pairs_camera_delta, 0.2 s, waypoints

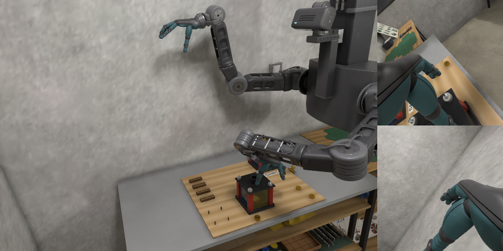R -64 -359 1156, -49 84 22, -84 -39 -38, 96, tips 15 -12 123, 21 106 124, 4 106 125, -13 107 122. L 344 226 1121, 10 91 39, -97 18 -18, 96, tips 16 13 123, 23 -103 125, 7 -106 125, -10 -40 66. Base. Camera 830, -10 -91 -39

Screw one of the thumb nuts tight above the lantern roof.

L: position x=-1 y=+0 z=-1 rotation rx=-0.3 ry=-2.3 rz=-1.0 thumb thumb_x=+0 thumb_y=-2 thumb_z=+1 index index_x=+1 index_y=-2 index_z=+0 middle middle_x=+0 middle_y=+1 middle_z=+1 ring ring_x=+0 ring_y=+0 ring_z=+0 | base forward=+0 left=+0 turn_left=+0.0
